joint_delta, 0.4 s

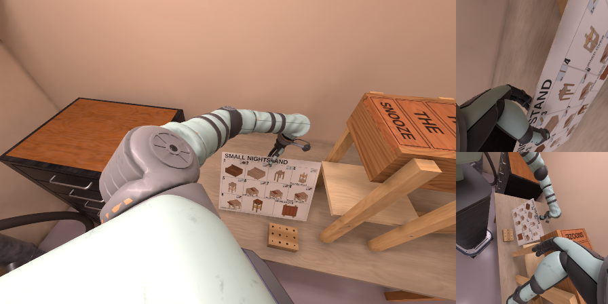R joints 87 53 -52 95 144 -118 22, 430 -130 1345, -4 -35 -93, 14 92 -35, 81, tips 13 -10 104, 18 89 104, 3 89 105. L joints 50 44 -58 55 99 -110 85, 452 363 967, -71 -13 -70, -53 -55 64, 46, tips 13 -10 104, 18 -69 105, 4 -69 105. Torso joints 448. Base. Head 56 49. Camera 38 66 1577, 36 55 -75, 83 -55 0

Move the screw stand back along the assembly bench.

R500500500499500500499500t500500500i500500501m500500500 L539478506432508482468499t500499500i500500500m500500500
